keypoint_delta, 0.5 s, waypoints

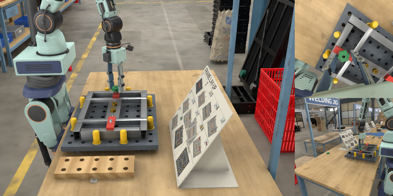R -152 580 1388, 0 100 0, 72 0 -69, 52. Base. Camera 1523, -1 42 91, 100 2 0

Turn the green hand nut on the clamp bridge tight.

R500500500485501422514501578 B500501500
